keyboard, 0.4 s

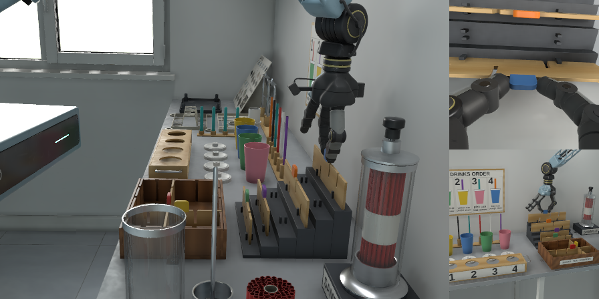R 244 290 1036, 0 100 4, -4 -4 100, 28, tips 0 -28 176, 30 124 158, 0 24 178, -30 121 160. Camera 1323, 1 28 96, 100 -3 0

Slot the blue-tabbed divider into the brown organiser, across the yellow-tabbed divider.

> a6 r45 s1 e3 x17 thumb 0 12 -5 index 0 -10 7 middle 0 -15 -7 ring 0 -11 9
